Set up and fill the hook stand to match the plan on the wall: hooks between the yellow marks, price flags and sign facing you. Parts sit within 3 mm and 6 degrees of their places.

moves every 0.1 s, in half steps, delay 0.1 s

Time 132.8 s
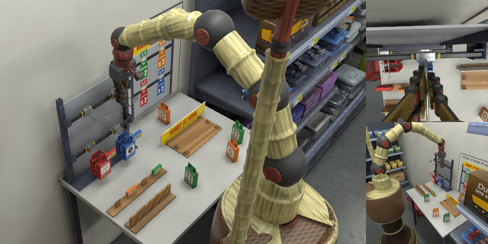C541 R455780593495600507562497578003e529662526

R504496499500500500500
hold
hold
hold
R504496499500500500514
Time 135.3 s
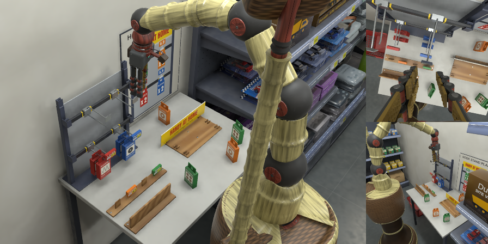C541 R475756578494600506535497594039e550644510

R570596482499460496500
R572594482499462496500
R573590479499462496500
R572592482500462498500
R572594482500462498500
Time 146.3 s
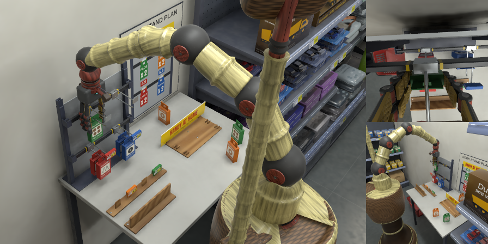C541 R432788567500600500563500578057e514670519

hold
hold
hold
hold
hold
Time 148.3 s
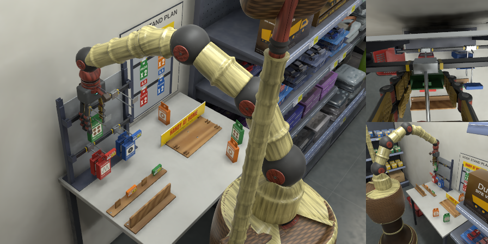C541 R432788567500600500563500578057e514670519

hold
hold
hold
hold
hold
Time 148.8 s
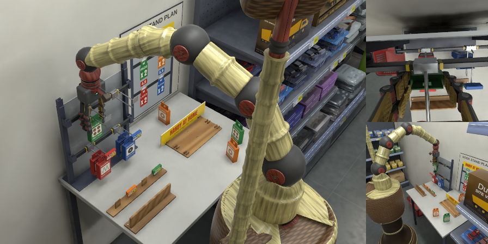C541 R432788567500600500563500578057e514670519

hold
hold
hold
hold
hold
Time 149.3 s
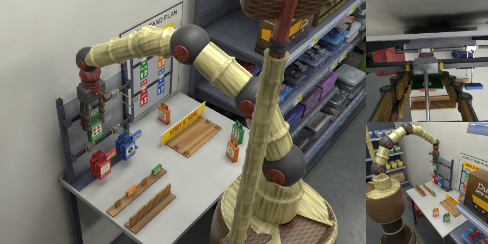C541 R432788567500600500563500578057e514670519

hold
hold
hold
hold
hold
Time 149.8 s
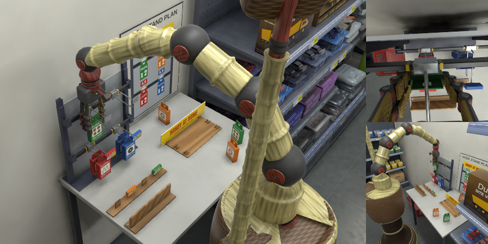C541 R432788567500600500563500578057e514670519

hold
hold
hold
hold
R504496499500500500514
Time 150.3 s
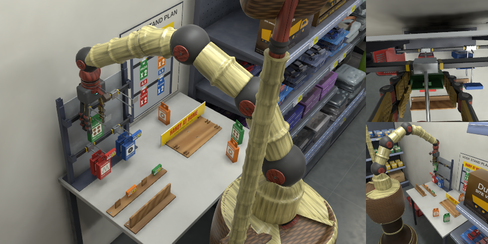C541 R432788567500600500563500578057e514670519

hold
hold
hold
hold
hold
hold
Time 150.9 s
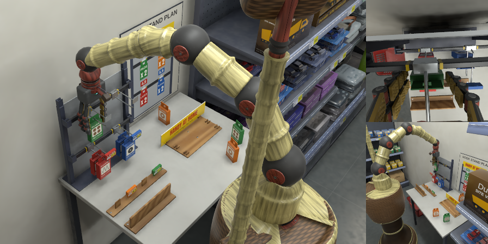C541 R432788567500600500563500578071e514670519

hold
R526490481
R550482460
R570474443
R582470433500498500509
R587474430
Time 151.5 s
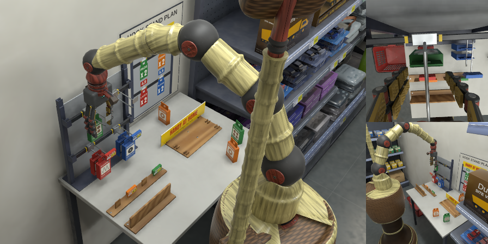C541 R441785560500600501563500578071e521662514

R587482436498494499500
R592498464498484499500
R600514497500476498500
R601526532500472498500
R597530557498472499500
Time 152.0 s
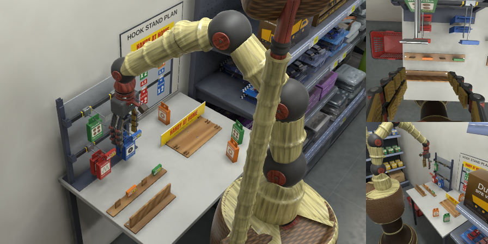C541 R466784548499600501554500584080e538650505

R595534571498474499500
R595534571500476500500
R596532568502474500500
R596530568501474498500
R595532571501474498500
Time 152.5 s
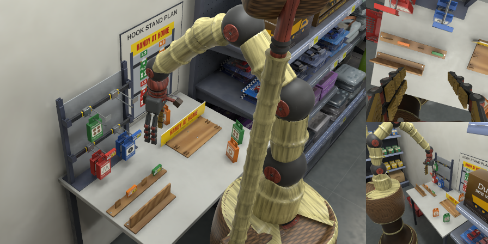C541 R491793565499600499531501595080e547651514

R595534571502474500500
R595534571502474500500
R595532571502474500500
R595534571504474499500
R595534571504474499500
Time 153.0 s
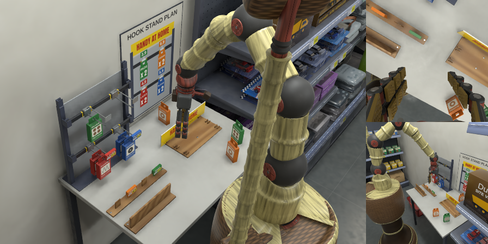C541 R516803584499600498507502600080e554655526

R597534570501476498500
R595532571501476498500
R595532571502474500500
R595534571502474500500
R595534571503474497500
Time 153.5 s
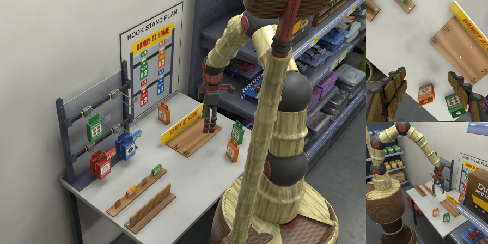C541 R541813603499600498482501598080e563662541

R593534571503474497500
R593532571502474500500
R592532569502474500500
R584530563502478500500
R571524552501482498500
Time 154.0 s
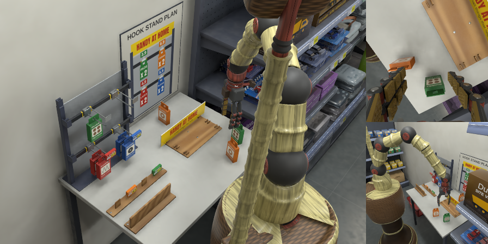C541 R566823623499600498459501591080e575673556

R551516538503486497500
R533510524503490497500
R516502512
R503496503502498500500
hold
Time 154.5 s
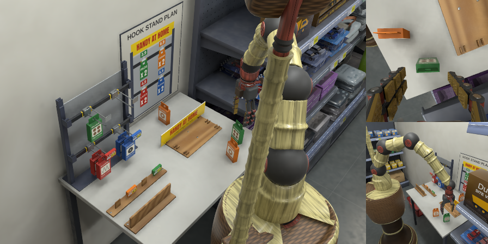C541 R579828632500600499448501586080e581680563

R500498498
hold
hold
R498496499
R497496497
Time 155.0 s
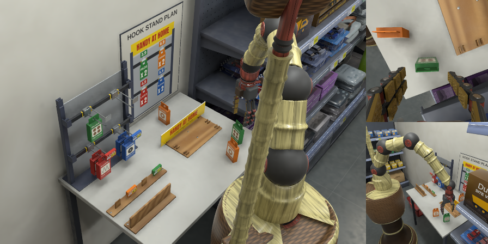C541 R579828632500600499448501585080e581680563

R497496497
hold
hold
hold
R499520496500500500490
R499544496
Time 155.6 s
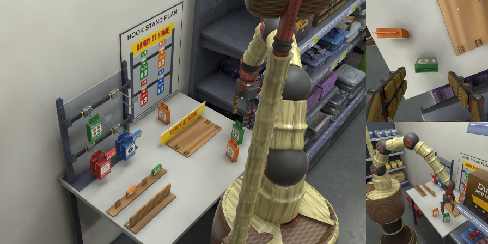C541 R579828632500600499448501586080e581680563

R499560494
R500558498502500500500
R499550496
R499536496
R499516496
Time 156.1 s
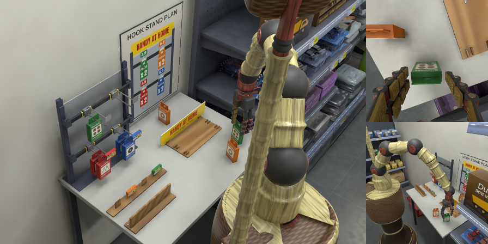C541 R578843632500600499448501585070e581690568

hold
hold
R501496498500500500485
hold
hold
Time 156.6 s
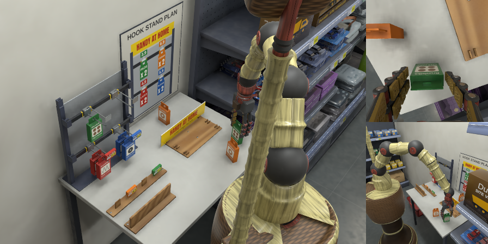C541 R579845632500600499448501585070e581692569

hold
hold
hold
hold
R500496498
